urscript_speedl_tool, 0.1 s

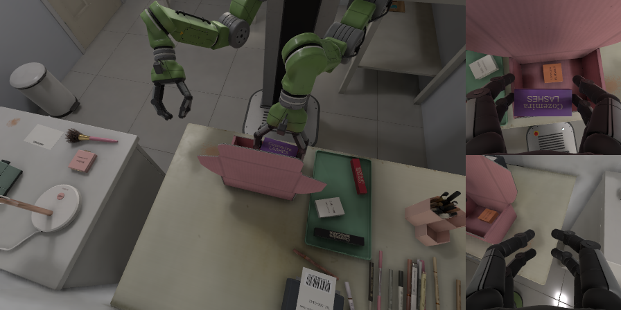R -216 537 419, 7 66 -75, -100 0 -9, 26, tips 18 -21 147, 18 21 146, -18 21 146, -18 -21 146. L 78 565 289, -17 90 -41, -92 0 39, 93, tips 18 55 147, 18 -54 147, -18 -56 146, -18 56 147. Base. Camera 691, -7 89 45, 100 8 0

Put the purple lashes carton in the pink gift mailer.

speedl(in_tool([0.000, 0.000, 0.000, 0.00, 0.00, 0.00]), a=5) # right
rq_move(202) # right
set_thumb([0.000, 0.000, 0.000]) # right
set_index([0.000, 0.000, 0.000]) # right
set_middle([0.000, 0.000, 0.000]) # right
set_ring([0.000, 0.000, 0.000]) # right
speedl(in_tool([-0.005, 0.076, 0.032, 0.09, 0.03, -0.30]), a=5) # left
rq_move(66) # left
set_thumb([0.000, 0.000, 0.000]) # left
set_index([0.000, 0.000, 0.000]) # left
set_middle([0.000, 0.012, 0.002]) # left
set_ring([0.000, 0.000, 0.000]) # left
set_base([0.000, 0.000, 0.00])
